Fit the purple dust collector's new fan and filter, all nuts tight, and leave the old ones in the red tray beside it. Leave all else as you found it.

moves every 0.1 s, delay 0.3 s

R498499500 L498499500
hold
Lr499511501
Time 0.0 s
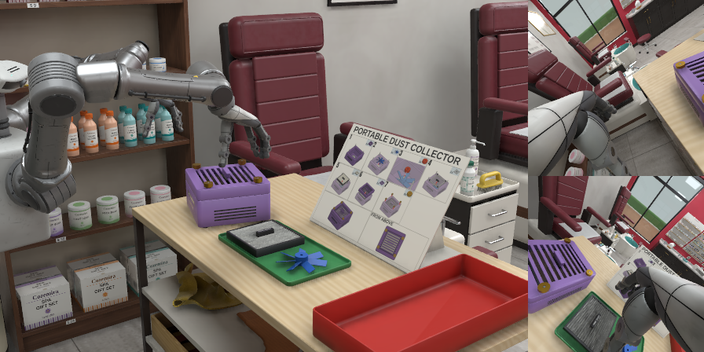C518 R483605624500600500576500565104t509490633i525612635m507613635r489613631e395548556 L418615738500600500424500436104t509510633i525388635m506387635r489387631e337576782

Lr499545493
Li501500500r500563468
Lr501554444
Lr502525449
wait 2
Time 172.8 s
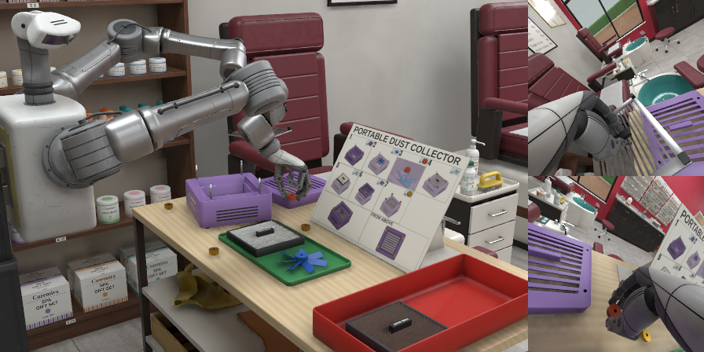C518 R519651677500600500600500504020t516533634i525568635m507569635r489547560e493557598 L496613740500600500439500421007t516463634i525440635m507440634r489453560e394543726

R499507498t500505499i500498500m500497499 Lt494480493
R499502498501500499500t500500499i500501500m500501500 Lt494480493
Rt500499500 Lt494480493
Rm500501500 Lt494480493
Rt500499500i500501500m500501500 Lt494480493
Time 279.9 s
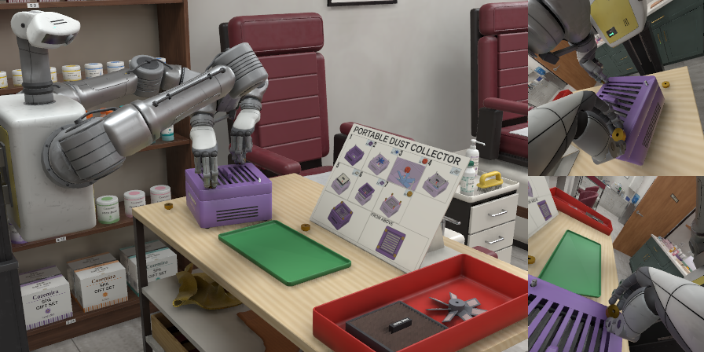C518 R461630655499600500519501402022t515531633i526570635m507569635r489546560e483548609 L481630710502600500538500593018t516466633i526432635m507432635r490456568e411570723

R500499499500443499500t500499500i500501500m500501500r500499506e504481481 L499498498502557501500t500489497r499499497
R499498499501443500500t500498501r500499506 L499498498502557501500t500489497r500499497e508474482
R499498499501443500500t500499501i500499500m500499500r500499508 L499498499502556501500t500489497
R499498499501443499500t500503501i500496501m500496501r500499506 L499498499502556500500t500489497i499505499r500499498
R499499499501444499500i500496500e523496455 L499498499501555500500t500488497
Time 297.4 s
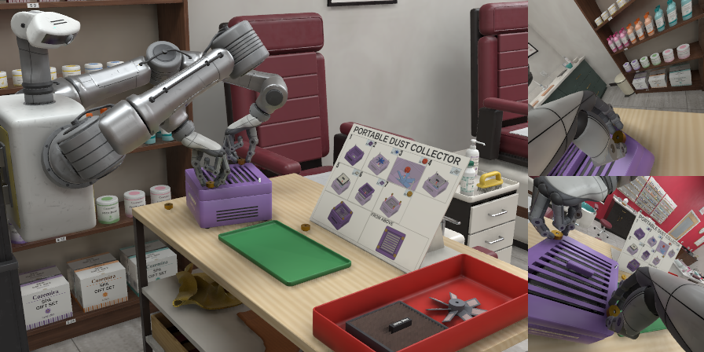C518 R461631656499600501600501493018t516534634i526566635m507568635r489547560e483537601 L481630710500600500599500487024t515471634i526430636m507430635r489454560e425559705

R499499498500556500500t500513496e497509509 L498500498499442500500i500499500r500501503
R499498498500556500500t500513496 L498499498498442500500t500497500i500504500m500502500r500502510e463503535
R499499498500556501500t500513496i499493498 L498498498498442499500t501496500i500506500m500505500
R498499498500553501500t500513496 L498498498498445499500t501496500
R498498498500546501500t500513496 L498498498498451499500t501496500i500500499m500505500
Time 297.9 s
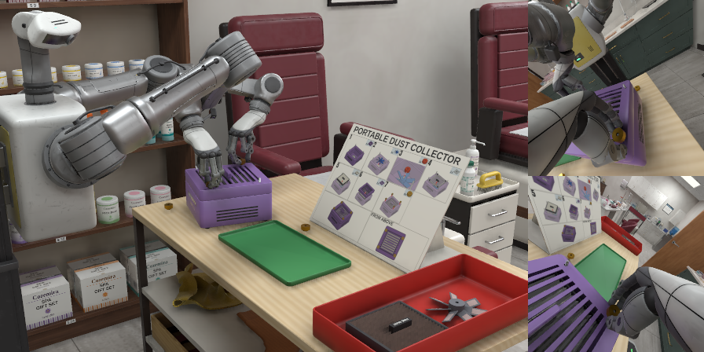C518 R461631656500600500543500410018t516534634i526567635m507569635r489547560e479544610 L482631710500600502561498579029t515472634i526427636m507428635r489455562e417569717

R498498498501531501500t500508498i499496499m500496499 L499497498498466499500m500499500
R498498498501507500500t500502500i499500500m500499500e502501498 L499497499498490499500t500497501i500498500
R498498498501483500500t500499500i500501500m500501500 L500498499498515499500t500501500m500502499
R498498499500461500500 L499499499499537500500t500496499i499503500m500505499r500500499
R499498499500448500500i500501500m500502500 L500499498500551500500t501492497i499505499m499508498r500500497e553513466
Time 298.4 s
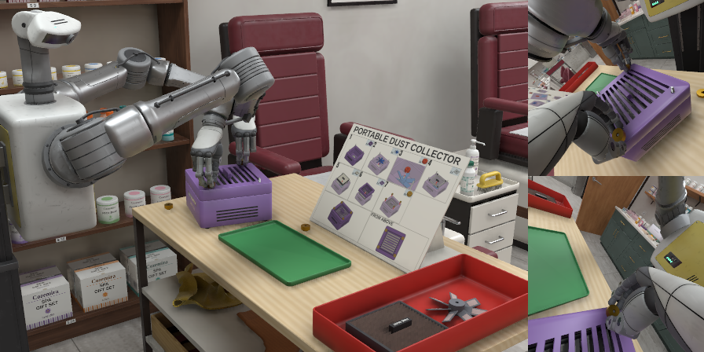C518 R462631656500600500459500409018t516534634i526567635m507569635r489547560e487551605 L481631709499600502479498598021t516468634i526430635m507430636r489456571e396564733

R500498499500443500500t500500499i500501500m500502500e483483511 L500499498500556501500t501488496i499506498m499509497
R500498498500442500500t499496500i500503500m500504500 L500498497501557501500t501488496i499506498r500500497
R499498499500441499500 L499498497501556501500t500489497r500500497
R499498499501441499500i500502500 L499498497501556501500t500489497r500500497
R499498499501442499500t500498500r500498504e499480486 L499498498502557501500t500488497i500504499r500500497
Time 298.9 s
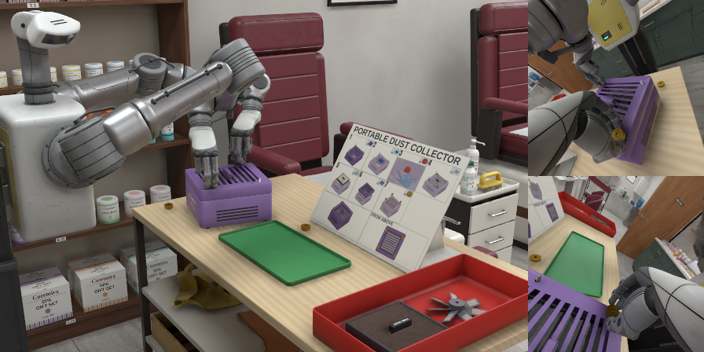C518 R461630656499600500524501403022t516532634i526570635m507571635r489547560e481546610 L481631710502600500544500590018t516466634i525431635m506431636r489456569e412568722

R499499499500442499500i499501500r500499506 L499497498502557501500t500488496r500499497
R499499499500442499500r500499506 L498498498502557501500t500488496r500499497
R499499499501442499500t501504500i499497500m500497500r500498508 L498498498502556501500t500487496r500499497
R499499499501442499500t501505500i500495500m500495500e521492459 L498497499502556501500t500487496r500499497e494467495
R499499499501445499500i500495500 L498497499501553500500t500486496
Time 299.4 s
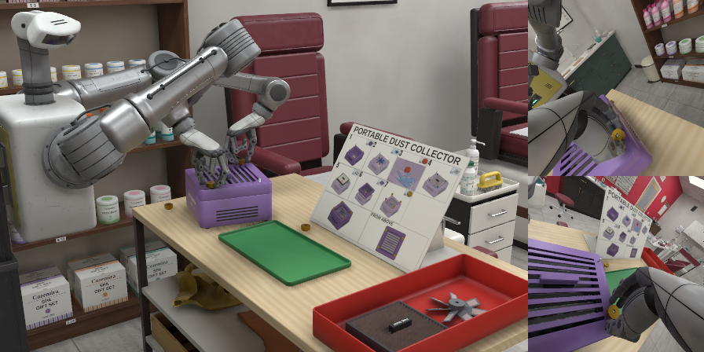C518 R461631655499600500596501473029t515528634i526573635m507574635r489545564e479535604 L482631710501600499600499507018t516466634i525432635m506432635r489456565e425563707

R498499499501451499500t500499500i500495500m500495500 L498497500501546500500t500487496r500499499
R499499500501466499500t500501500i500499500m500499500 L498498500501532500500t500492498i500501500m500503499
R499498500501490500500t500506499i500497499m499498499r500500499 L498497500500508500500t500499500i500501500m500501500r500500501
R498499500501515500500t501512497i499495498m499496498r500500497e494499513 L498497501500483500500t500501500i500499500m500499500
R498499501500537500500t501510497 L498498501500461500500
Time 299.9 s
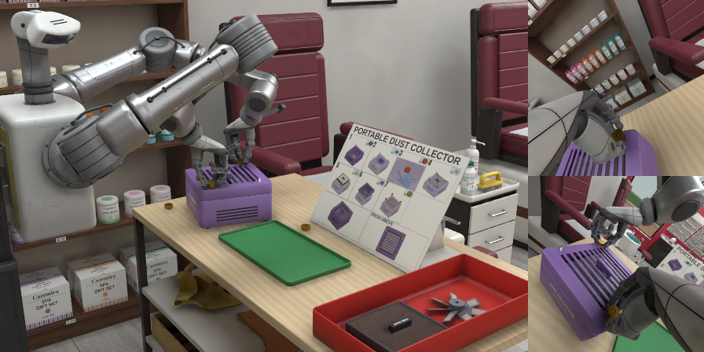C518 R461631655500600500576500565021t515531634i526568636m507569635r489543572e489532584 L482631709500600500561500421018t516467634i525433635m506433635r489454561e420547706

R498499501500551500500t500509497i499495498r500500497 L499498500500449499500i500498500m500499500
R498499501500556499500t500510497i499494498r500500497e478507546 L499499500500444499500t500500499i500498500m500498500
R499499501499556499500t500512497i499493498m500496498r500500497 L499500499500443500500t500503500i500497500m500497500
R499499501499556500500t500512496r500500497 L498500499499443500500i500498500
R499499500499556500500t500513496i499493498m500496498r500500497 L498500499499443499500i500498500m500497499r500501503
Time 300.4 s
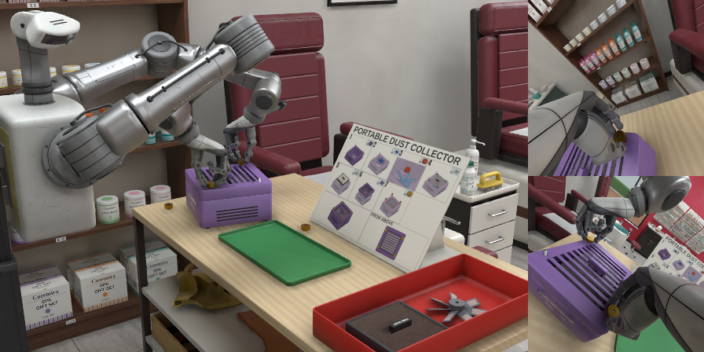C518 R461631655499600501594501534018t516533634i525568635m506567635r489543569e485533592 L481630709500600500586500448022t515469634i526432635m506431636r489454562e423553705

R499499500499557499500t500513497i499492498r500501497e494519521 L498500499499443499500i500498500r500501505e492523518
R499498500500557499500t500512497r500501497 L498500499499443500500m500498500r500501506
R499498500500556500500t500512497m500495499 L498500499499443500500r500501506
R500499500500556501500t500512497r500501498 L499500499499443499500t500497501i500501501m501502501r500501505
R500499499500556501500t500511496 L499500499499442499500t501496500i500505500m501504500
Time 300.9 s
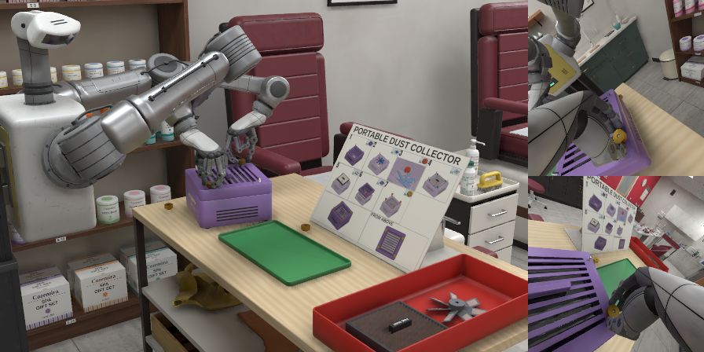C518 R461631655500600500576500436018t516534634i526568635m506566634r489543564e479540609 L482630709501600501588499548028t515472634i526428635m506427635r489455564e423567710

R500499499500554500500t500511497m500495498r500501499e516517490 L498499499499445499500t501495500i500503500m500505500e453492533
R499499499500547500500t500512496r499502499 L498498498498453499500t501494500i500505500m500506500
R500499499501532500500t500507499i499495499m500497499r500501500 L499497498498467498500i500499500m500501500
R500498498501508501500t500501500i500499500m500499500r500499500 L499498499499491498500t500500499i499500500m500502499
R500498498501483501500t500499500i500501500m500501500 L499499499499516499500t500495498i499502499m500503498r500500499
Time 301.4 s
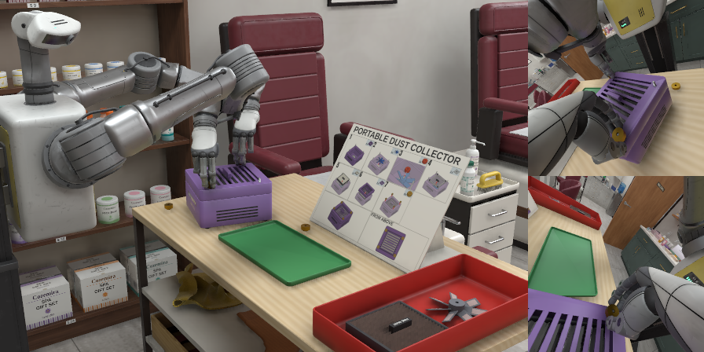C518 R461631656500600500484500401017t516534634i526568636m507566635r489545561e484550608 L481631710499600502504498600023t515468634i526430635m507429636r489457571e403566729

R500498499500461500500m500501500 L500500499500538500500t501490496i499506498m500506497r500500497
R500498499500449500500i500501500m500502500e482486516 L500500498500551500500t501491498
R499498499500444499500t500499500i500501500m500502500 L499499498501556500500t500491498m500507498r500500497
R500497498500443499500t499496500i500504500m500505500 L499498498501557501500t500490497i499506499r500500497
R499498499500443499500 L499498498502557501500t501488497m500507498r500500497
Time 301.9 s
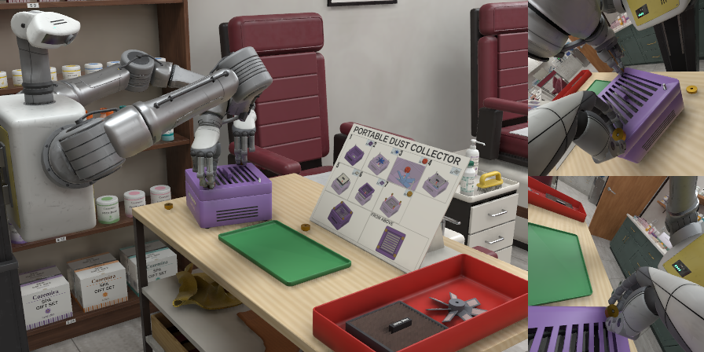C518 R461631656500600500485500401020t516532634i526570636m507567635r489545561e485551607 L481631710501600500504500600018t516465633i525430635m507431635r489457570e402567729

R499498499500443499500 L499499498502556501500t501488497r500500497
R498499499500444499500r500499505e500480486 L498499498502556501500t501488496r500499497
R499499499501444499500i499500500m500501500r500499506 L498499499502557501500t501488496r500499497e514478476
R499500499501444500500t500499500r500499506 L498499499502557501500t501488496r500499497
R499499499500444500500t500502500i499495499m500498500r500500507 L498498500502556500500t501487496
